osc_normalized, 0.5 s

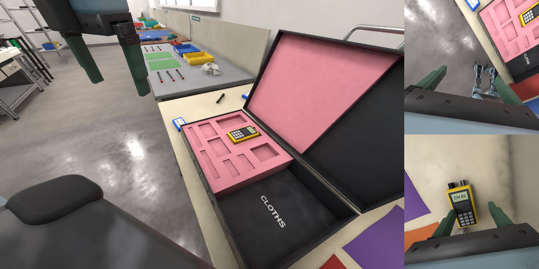R 488 -693 55, 5 -6 -100, 67 -74 7, 74. L 366 276 321, 0 0 -100, 0 -100 0, 110. Base. Head 25 44. Camera 211 34 423, 65 30 -70, 42 -91 0

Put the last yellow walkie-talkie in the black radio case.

[-0.003, 0.006, -0.051, 0.080, 0.084, 0.003, -0.40, 0.000, 0.000, 0.000, 0.000, 0.000, 0.000, -1.00, 0.000, 0.000, 0.000, 0.000, 0.000]
